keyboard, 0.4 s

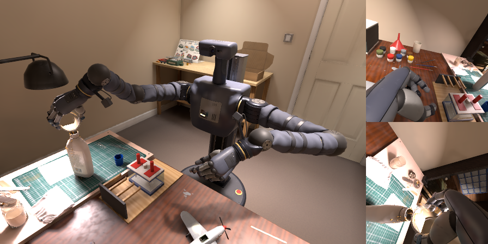R -405 356 644, -34 88 34, -72 -1 -69, 57, tips 15 10 124, 21 81 125, 4 82 125, -12 80 122, -28 79 109. L 58 429 508, -73 58 37, 46 1 89, 14, tips 15 -26 124, 15 -67 126, 6 -44 74, -10 -40 66, -22 -39 59. Base. Camera 593, 2 47 89, 100 -4 0

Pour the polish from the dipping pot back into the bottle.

R> r1 s2 i3 q3 j2 x15 L> x1
